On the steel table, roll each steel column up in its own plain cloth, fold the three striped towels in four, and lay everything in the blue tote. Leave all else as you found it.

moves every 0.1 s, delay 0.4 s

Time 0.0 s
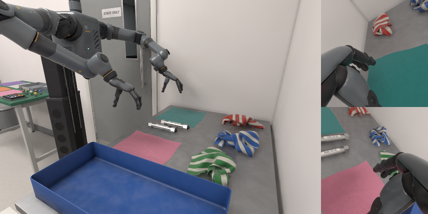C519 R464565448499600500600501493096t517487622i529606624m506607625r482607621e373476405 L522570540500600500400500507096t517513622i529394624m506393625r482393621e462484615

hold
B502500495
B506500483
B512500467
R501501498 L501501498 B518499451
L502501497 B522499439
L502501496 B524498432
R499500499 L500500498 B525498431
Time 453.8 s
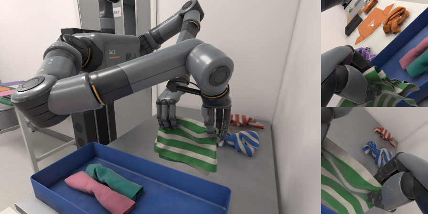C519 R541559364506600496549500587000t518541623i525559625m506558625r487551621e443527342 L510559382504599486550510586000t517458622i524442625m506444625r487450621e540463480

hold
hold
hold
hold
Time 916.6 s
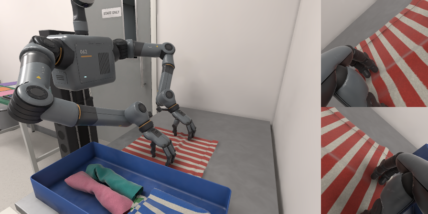C519 R505611410502600500587498451064t517506624i527586625m506586624r484584621e413538370 L532611461501600499413502549064t516494623i527414625m506413625r484413621e513507544

Rt500504500i500498500r500499500
Rt500513499i500494499m500496499r500496500
Rt500502500i500499500m500499500r500500499
Ri500503500m500501500r500503500 Lt501498501
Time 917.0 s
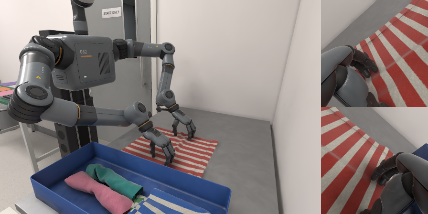C519 R504611410502600499587498451059t517508624i527583625m506584624r484582621e413538370 L532611461501600499413502549062t517492623i527414625m506413625r484413621e513507544

hold
Rt500497500
hold
L500505501
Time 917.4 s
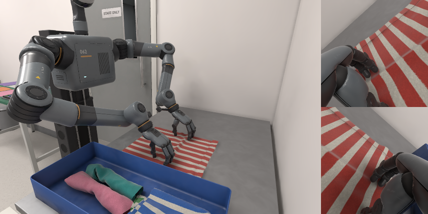C519 R504611410503600499587497451053t517512624i527581625m506582624r484582621e413538370 L532611461501600499413502549062t517492623i527414625m506413625r484413621e513507544

Lt501498500
Rt499497500
hold
Lt500499500
hold
hold
hold
Lt501500500
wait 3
Rt500497500
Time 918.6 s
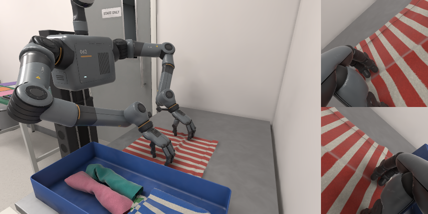C519 R505611410503600499587497451057t517510623i527584625m506584624r484584621e413538370 L532611461501600499413501549062t517493624i527414625m506413625r484413621e513507544

Lt501500499m500501499
Rt500497501
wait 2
Lt500500501m500499501
Rt500499500i500498500m500498500r500498500 Lt500496501i500502500m500503501r500502500
Rt500500499m500499500r500494500 Lt500493501m500501501r501506500
Rt501508499i500494500m500497500 Lt501484500i500506500m500504500
Rt500502500i500499500m500499500r500499500 Lt502476497i499511499m500505499
R500505499t500508500i500495500m500497500r500497500 Lt502474496i499512499m500507499r500503500
Rt501517498i499491499m500494499r500496500 Lt501480496i499511499m500509499r501506500
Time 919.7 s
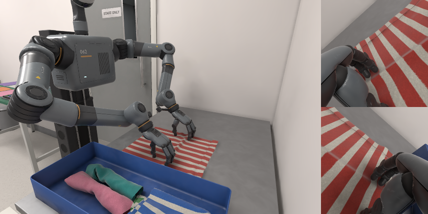C519 R505611410503600499587497451057t517509624i527583625m506583624r484583621e413538370 L532611461501600499413502549061t517492623i527415625m506415625r484414621e513507544

Rt502525496i499486498m500492499 Lt500493499r501508500
Rt502520497m500492499r500495500 Lt499501501m500506500r501509500
Rt501508499m500494500r501493500 Lt499505502i500501500r501507499
Rt500498501i500498500m500495500r501492500 Lt499506502r501506499
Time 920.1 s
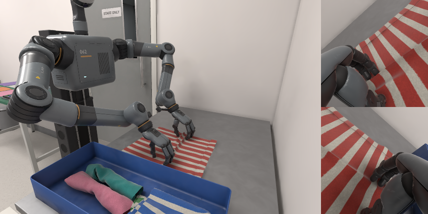C519 R504611410503600499587497451053t517511623i527580625m506581624r485579621e413538370 L532611461501600499413502549034t518472621i526424624m506420624r484419621e513508544

Rt499496502i500499501m500497501r501493500 L500503501m500501501
Rt499493502i500502501m500500501r500499500 Lt500507502i500498501m500500501r500499500
Rt499488502i501507501m500505501r499506500 Lt500512502i500495501m500497501r499494501
Rt499484502i501510501m500508501r499510500 Lt500515502i501493501m500494501r499491500
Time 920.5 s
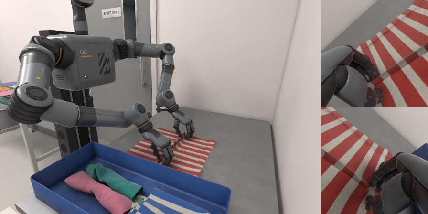C519 R504612410503600499587497451019t518533620i525567623m506572623r485573621e413538370 L532611461502600498413503549021t517466621i526430624m506428624r485429621e513508545

Rt499485502 Lt499515501
Rt499486502m500504500 Lt499514501i500495500m500495500
Rt499488502i500502500r500502500 Lt499512501i500498500r500498500
Rt500489501 Lt500510501
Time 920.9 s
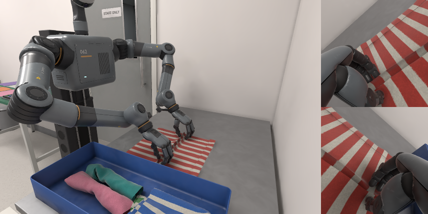C519 R505612410503600498587496451023t518530621i526569624m506570624r485569621e413538370 L532611461502600498413502549026t517470622i526428624m506428624r485430621e513508545

Rt500496501i500498500m500498500r500498500 Lt500503501i500503500m500502500r500502500
Rt501505500m500499500r501494500 Lt501493500m500502500r500505500
Rt501514498i500494499m500497499 Lt501483498i499508499m500504499
Rt502521496i499491498m500496499 Lt502475495i499511498m500506499
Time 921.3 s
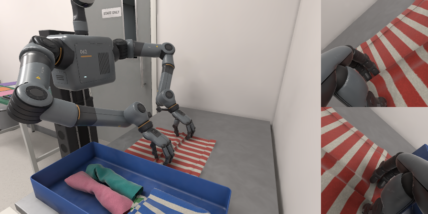C519 R505611410503600499587497451042t517519623i526576625m506577625r485577621e413538370 L533611461502600499413502549044t516483623i526422625m506422625r485423621e513508545

Rt501517497m500496499r500498500 Lt502476495i499511498m500507499r500503500
Rt501511498i500494500m500496500r500498500 Lt502485496i499508498m500506499r500504500
Rt500502500i500498500m500497500r500497500 Lt500498500i500504500m500504500r501506500
Rt500498502i500499501r500496500 Lt500505503i500500501r500505500
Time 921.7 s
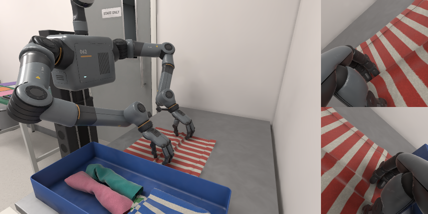C519 R504611410503600499587497451035t517523623i526573624m506575624r485572621e413538370 L532611461501600499413502549034t516477623i526427624m506424624r485427621e513508545

Rt499495502i500501501r500496500 Lt499508503i500498501m500501501r500504500
Rt499494502m500499501r500496500 Li500498501r500504500
Rr500498500 Lt499505502m500500501r500502500
Rt499492502i500502500m500500501r500501500 Lt499508502i500496501m500499501r500498500
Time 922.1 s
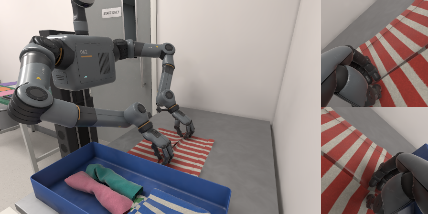C519 R505612410503600498587497451016t518536620i525566623m506571623r485570621e413538370 L533611461502600499413502549008t518458619i525436622m506431623r485431621e513508545

Rt499490502i500503500r500504500 Lt499512502i500495501m500497501r499494500
Rt499489502i500503500m500501500r500505500 Lt499513502i500495501r499494500
Rt499489502m500501500 Lt500512502i500496501m500497501
Rt500489502 Lt500511501
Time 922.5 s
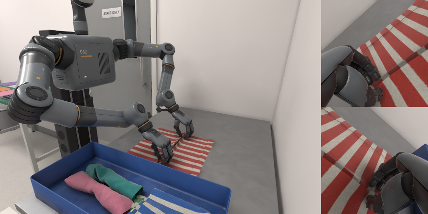C519 R505612410503600498587496451017t518534621i525567624m506569624r486565621e413538370 L532611461502600499413502549014t517464622i525435624m506432624r486436621e513508545

Rt500489501 Lt500510501m500499500
Rt500490501 Lt500510501
Rt500498501i500501500r500496500 Lt500499500i500503499m500501499r500505500
Rt500509499i500497499m500498499r500495500 Lt501489498i499507498m500504499r501506500
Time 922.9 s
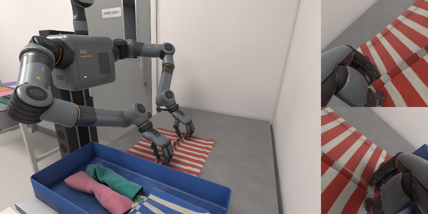C519 R505612410503600498587496451025t517529622i526570624m506570624r485570621e413538370 L532611461502600499413502549025t517472623i526430625m506430625r485430621e513508545

Rt501518496i499492498m500495498 Lt501480496i499511498m500506499
Rt502524493i499488497m500494498 Lt502477494i499511497m500506498
Rt502517495i499491498m500495499r500499500 Lt501485496m500505499r500502500
Rt501506498i500496499r500498500 Lt500497500i500502500r500503500
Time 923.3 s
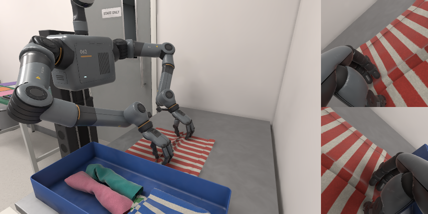C519 R505611410503600499587497451030t517524623i526570624m506570624r485569621e413538370 L532611461501600499413502549030t517477623i526431624m506429624r486432621e513508545

Rt500497502i500500501m500499501r500497500 Lt500504502i500499501m500501501r500504500
Rt500495502i500501501r500497500 Lt500505502m500500501
Rt499494503i500501501m500500501r500497500 Lt500506502i500498501m500499501r500500501
Rt499497502i500500501m500499501r500497500 Lt499510503i500496502m500499501r500497500
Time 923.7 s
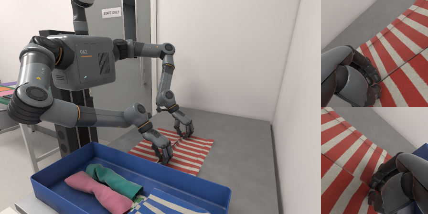C519 R505612410503600498587497451002t518544618i525561622m506565622r486566621e413538370 L532611461502600499413502549003t518458619i525441622m506436622r486436621e513508545

Rt500502500i500499500m500498500 Lt499512504i500495503m500499502
Rt500505499i500496500m500497500 Lt499508503i500497502m500500502r500500499
Rt501511496i499493498m500495499r500498500 Lt500500501i500501500m500501500r500504500
Lt501489497i499507497m500504498r501506500
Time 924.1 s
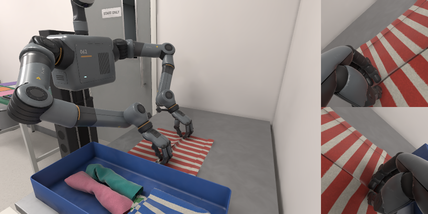C519 R504612410503600498587496451005t518540620i525561623m506564623r486563621e413538370 L532611461502600499413502549006t518461621i525440623m506437623r486439621e513508545

Rt501507497r500497500 Lt501485495i499509497m500505498
Rt501508497i500494498 Lt501487496i499508498
Rt501511496i499492498m500496499 Lt501487495i499508498m500504499
Lt502486494i499508497r500501500
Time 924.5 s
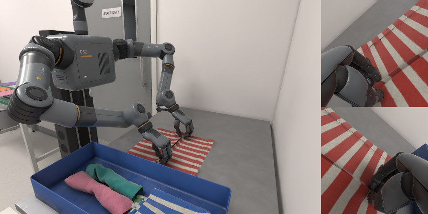C519 R504612410503600498587496451000t518543620i525559623m506561623r486560621e413538370 L532611461502600499413502549012t517466623i525438625m506437625r486439621e513508545

Rt502512495i499491497m500495499r500499500 Lt502485494i499509497m500504499r500502500
Rt502512495i499490497r500498500
Rt502513495
Rm500495498 Lt502485494i499510497m500504499r500501500
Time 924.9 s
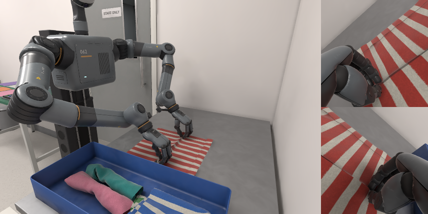C519 R504612410503600498587496451000t518543620i525559623m506560623r486558621e413538370 L532611461502600499413502549000t517458621i524443623m506441623r486442621e513508545

Ri499490496m500494498r500499499 Lr500501500
Rt502514494i499489496r500498499
Lt502484493i499511496m500504498r500502500
Rr500499500
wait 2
Rm500493498 Le498508505
Le495518512
Le492525517
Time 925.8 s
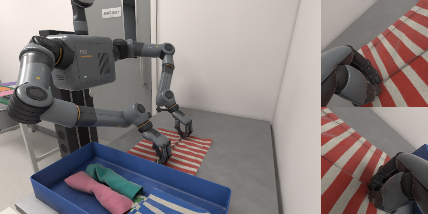C519 R504612410503600498587496451000t517544621i525558624m506559624r487555621e413538370 L532611461502600498413502549000t517457621i524443624m506443623r487446621e513508545

Rt502514494i499488496r500499500 Le490528518
Le488530518
Le486531517
Rt502515494m500493497 Le484532516
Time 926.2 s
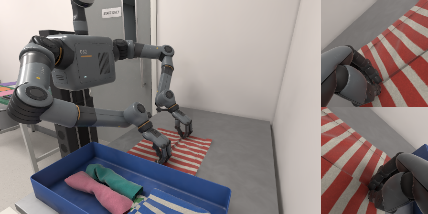C519 R505612410503600498587496451000t517545621i525558624m506559624r487554621e413538370 L532611461502600499413502549000t517456621i524443624m506443623r487446621e512511547

Le483532513
Le482532511
Ri499488495r500499500 Le480533509
Le478534508
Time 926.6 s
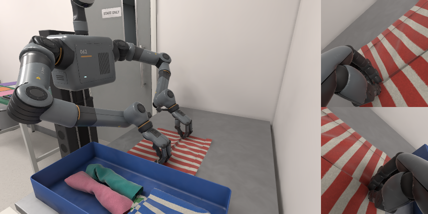C519 R505612410503600498587496451000t517545621i524558624m506558625r487554621e413538370 L532611461502600499413502549000t517456621i524443624m506443623r487446621e505526556

Ri499487495 Le476534505
Le473535503
Le471535500
Le468535497
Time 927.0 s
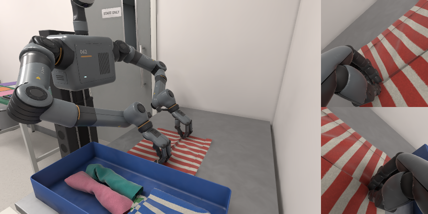C519 R505612410503600498587496451000t517545621i524558624m506559625r487553621e413538370 L532611461502600499413502549000t517456621i524443624m506443623r487446621e497540560

Le466535493
Le465534490
R499501499 L501501501e472525490
R499496499 L501495501e487511495
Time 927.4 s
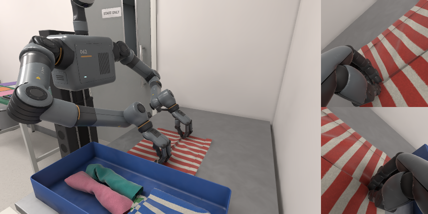C519 R505612410503600498587496451000t517545621i524558624m506559625r487553621e413538370 L532611460502600498413502549000t517456621i524442624m506443623r487446621e485554560

R500490499 L500489501
R500484500m500495498 L500484501m500504499
R500482501t503511495r500499500 L500483500i499512496
R499482501 L500482500
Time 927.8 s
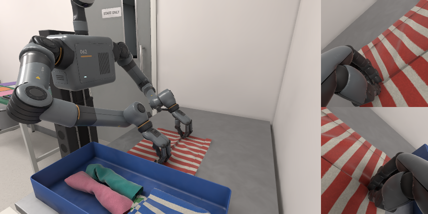C519 R504611410503600498587497451000t517548620i524555624m506556623r487553621e413538370 L532610461501600499413502549000t517456621i524442624m506443623r487446621e475564557

R499482500 L499481500
R499480500t501491504i500500501m500501502r500498500e501489495 L498480501m500504498r500501500
R498479501t501494504i500498501m500498502r500499500e501488495 L498479501
R496478502i500496500m500497501e499489495 L497477502
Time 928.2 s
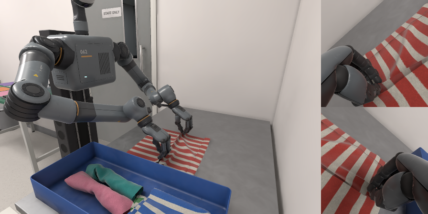C519 R504604410503600498587497451000t516549620i524555624m506554623r487552621e412535368 L532603461502600499413502549000t517456621i524443624m506444623r487446621e476563557

R496476503t500498500i500498499m500499499 L496476502
R495476503t500503499i500496499m500498499 L495476503500500499500
R496480502 L496481502
L498491501
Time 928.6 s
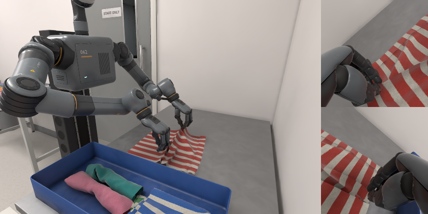C519 R504596410503600498587497451000t517543623i524556625m506554625r487551621e412531366 L532595461502600499413502549000t517456621i524443624m506444623r487447621e477562558

R500498500
L500500500
hold
hold
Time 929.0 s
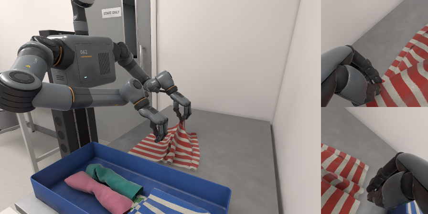C519 R502587411503600498587496451000t516543623i524554625m506552625r487551621e411527364 L530586462503600499413503549000t517456621i524443624m506444623r487447621e479560559

hold
R514505496 L501503499
R528510493 L503507498
R532513492500499500500 L504509497500499500500
R530513493500499500500 L503508498
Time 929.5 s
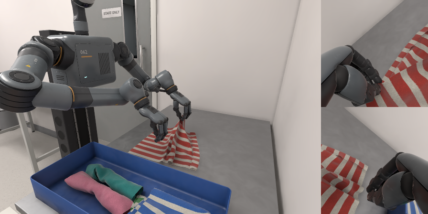C519 R502587411503600498587497451000t516543623i524554625m506552625r487551621e411527364 L530586462503600499413503549000t517456621i524443624m506444623r487447621e479560559

R526512493 L502507498
R523512494e515502508 L501506498
R519513496500499500500 L502506498500499500500
R515514497 L502506498
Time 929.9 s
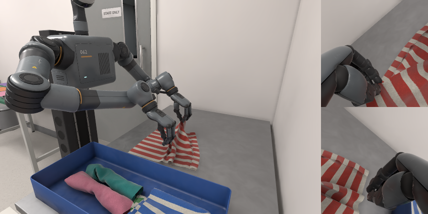C519 R511591409503600498587497452000t516543623i524554625m506552625r487551621e416529367 L531589462503600499413503548000t516456621i524443624m506444623r487447621e479561558

R511515498 L502506498
R508515498 L502506498
R506514499 L501506498
R506515500 L501506498
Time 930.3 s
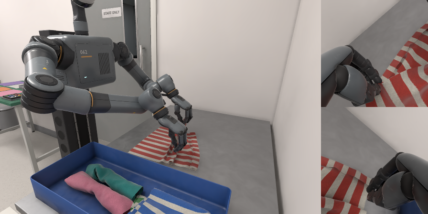C519 R521596407502600498588497452000t516543623i524554625m506552625r487551621e423531371 L532592461503600499412503548000t516456621i524443624m506444623r487447621e479562557

R505515499 L502506499
R504515499 L502505499
R503513499 L501504499
R503512500 L500502499
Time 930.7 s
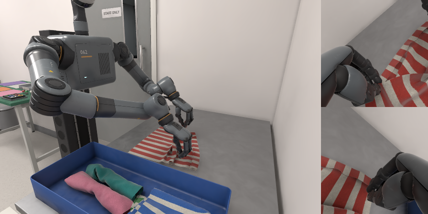C519 R526603406502600498588497453000t516543623i524554625m506552625r487551621e426535375 L533594460502600499412503547000t516456621i524443624m506444623r487447621e478562556

R503509499
R502507499
R501504499t501506498i500495498m500498499r500497500 L500500500
Rt502515494i499491496m500496498
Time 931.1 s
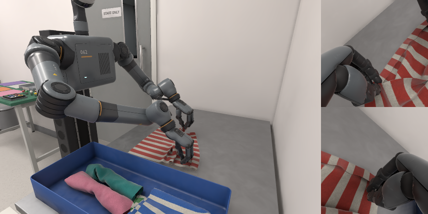C519 R527610405502600499588497453000t516543623i524554625m506552625r487551621e427538377 L533597459502600499412503547000t516456621i524443624m506444623r487447621e478563555

Rt503522490i499486494m500493497
hold
Rm500494497
hold
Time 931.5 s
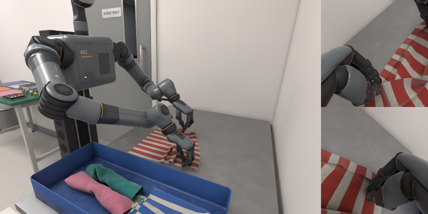C519 R528612405503600498588497453000t516543623i524553625m506552624r487550621e428538378 L533597459503600499412503547000t516456621i524443624m506444623r487447621e478563555

R500503500
R503503497
R507503494e505497502
R509503492i499488495e506496502
R510503492
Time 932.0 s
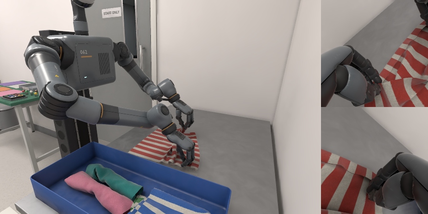C519 R528612405503600498588497453000t515545622i524552624m506551624r487548621e428538378 L533597459503600499412503547000t516456621i524443624m506444623r487447621e478563555

R509503491
R509503491
R509503491
R510503492
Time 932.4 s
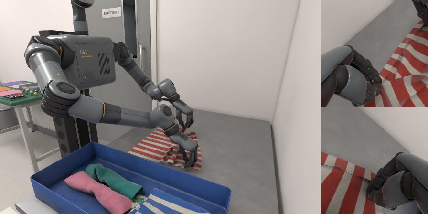C519 R532612402503600498588497453000t515545622i524552624m506551624r487548621e430537379 L533597459503600499412503547000t516456621i524443624m506444623r487447621e478563555

R510503492
R509503492
R509503491
R509503492
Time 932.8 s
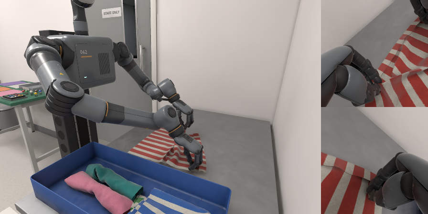C519 R536612399503600498588497453000t515545622i524552624m506551624r487548621e432537381 L533597459503600499412503547000t516456621i524443624m506444623r487447621e478563555

R505503495
hold
R500503498
hold
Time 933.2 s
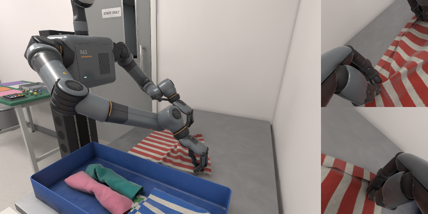C519 R540612396503600498588497453000t515545622i524552624m506551624r487548621e434537382 L533597459503600499412503547000t516456621i524443624m506444623r487447621e478563555

hold
hold
R499497500
R499490500
R500486499e500491494
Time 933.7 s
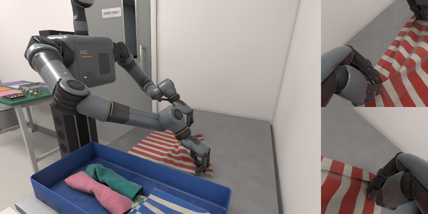C519 R541612395503600498588497453000t515545622i524552624m506551624r487548621e435537383 L533597459503600499412503547000t516456621i524443624m506444623r487447621e478563555

R500486500
R497488501t503512495i499493496m500497498r500503500
R495489503t502502499i500498499m500500499r500505500
R491490505t501489501i501508500m500508500r499507499
R488491507t501493501i500502500m500503500r499506500
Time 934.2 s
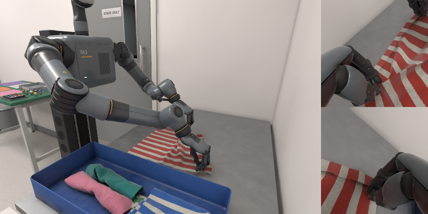C519 R541608395503600498588497453000t515545622i524552625m506552624r487548621e435535382 L533597459502600499412503547000t516456621i524443624m506444623r487447621e478563555

R485492508t501489501i501507500m500508501r499509501
R483493509t500495501i500503501m500503501r500505501
R483495509t500491500i501508500m500508500r499509500
R484497509t500497500i500502500m500502500r500503500e491497493
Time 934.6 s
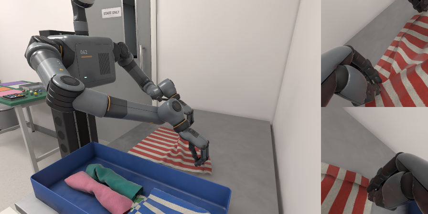C519 R539603396503600498588497453000t516543622i524554624m506554624r487552620e433533379 L533597459502600499412503547000t516456621i524443624m506444623r487447621e478563555

R485499508t500493500i501506500m500507500r499507500e492497494
R485500509t500498500i500502500m500502500r500502500
R485501509t500493500i501507500m500507500r499507500
R485501509t500498500i500502500m500501500r500501500
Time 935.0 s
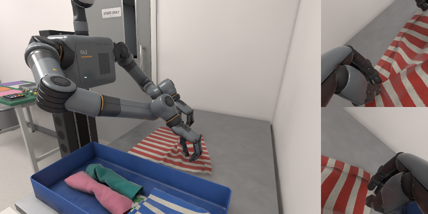C519 R532600400503600498588497453011t517533624i525561625m506561625r486560621e428532375 L533597459502600499412503547000t516456621i524443624m506444623r487447621e478563555

R485502509t500493500i501507500m500506500r499506500
R485504509t500498500i500502500m500502500r500502500
R484506510t500493500i501507500m500507500r499507500
R485505510t500489500i501510500m500511500r499511500
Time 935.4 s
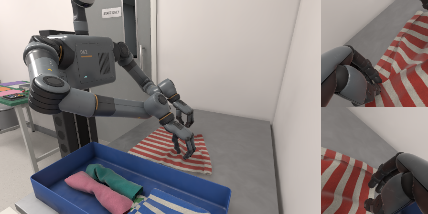C519 R524600404503600498588497453024t517527623i525567625m506567625r486568621e424532372 L533597459502600499412503547000t516456621i524443624m506444623r487447621e478563555

R491503506t500484500i501515500m500516500r499514500
Rt500483500i502516500m500516500r499515500
R500500500m500511500r499511500
hold
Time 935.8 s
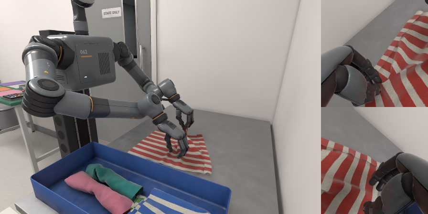C519 R518602409502600498588497453035t517521623i526573625m506573625r485573621e421534372 L533597459502600499412503547000t516456621i524443624m506444623r487447621e478563555

hold
R499505500500499500500t500499500i500501500m500501500r500501500e500498499
R498510501500497500500t500498500i500501500m500502500r500502500
R497512501500497500500i500501500
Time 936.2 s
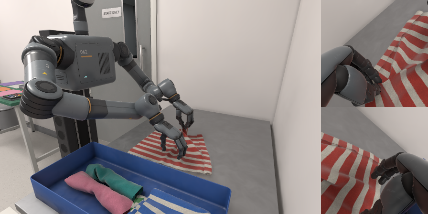C519 R516603409502600498588497453068t517505624i527589625m506589625r484589621e420535371 L533597459502600499412503547000t516456621i524443624m506444623r487447621e478563555

R497511502501497501500i500502500r500502500
R498510501501497501500
R499509501500497500500i500501500
R499509500
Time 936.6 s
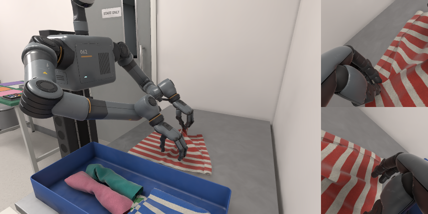C519 R516605410502600498589497454073t516502623i528591625m506591625r483591621e420535371 L533597459503600499412503547000t516456621i524443624m506444623r487447621e478563555

R499508500
R500507501
R500506501
R500505500
